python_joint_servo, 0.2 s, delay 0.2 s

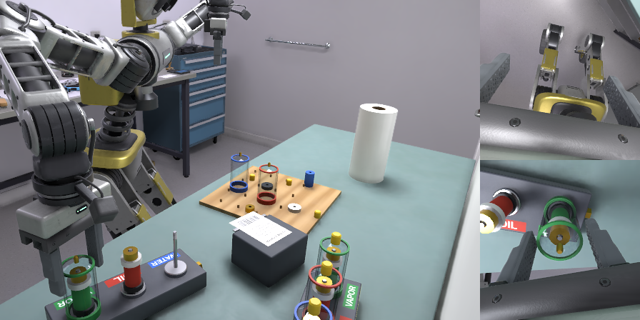R joints 49 123 -81 75 -61 71 154, 102 -709 110, 0 0 -100, -42 -91 0, 58. L joints 125 40 -82 126 -49 97 -89, 254 115 287, 0 0 -100, 0 -100 0, 110. Torso joints 376. Base. Camera 311 -1145 476, 2 92 -39, 100 0 5
right.servo_j([0.854, 2.146, -1.415, 1.306, -1.068, 1.246, 2.687])
right.gripper.move(0.058)
left.servo_j([2.190, 0.702, -1.428, 2.204, -0.861, 1.700, -1.555])
left.gripper.move(0.110)
torso.move(0.376)
base.move(0.000, 0.000, 0.000)

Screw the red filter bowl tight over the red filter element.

right.servo_j([0.842, 2.170, -1.353, 1.300, -1.071, 1.306, 2.587])
left.servo_j([2.190, 0.703, -1.428, 2.205, -0.862, 1.700, -1.555])
